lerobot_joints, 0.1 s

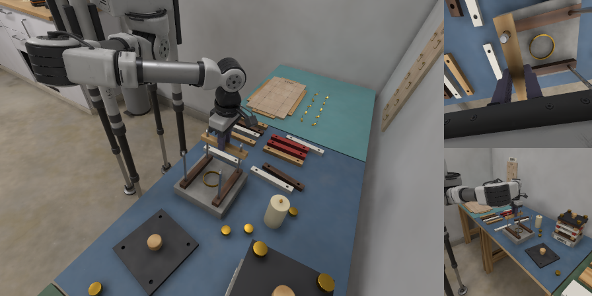R joints 62 102 -89 126 -79 84 45, 629 8 155, 0 0 -100, 31 -95 0, 21. Torso joints 654. Base. Camera 985 -347 613, -52 51 -69, 66 75 6
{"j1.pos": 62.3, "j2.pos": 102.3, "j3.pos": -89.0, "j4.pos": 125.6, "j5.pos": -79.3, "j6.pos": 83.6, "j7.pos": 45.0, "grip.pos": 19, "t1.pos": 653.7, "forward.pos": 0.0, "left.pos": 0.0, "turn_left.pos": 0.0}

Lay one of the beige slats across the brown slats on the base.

{"j1.pos": 61.6, "j2.pos": 99.8, "j3.pos": -94.4, "j4.pos": 126.2, "j5.pos": -84.6, "j6.pos": 80.6, "j7.pos": 46.0, "grip.pos": 12, "t1.pos": 653.7, "forward.pos": -0.2, "left.pos": 0.1, "turn_left.pos": 0.0}
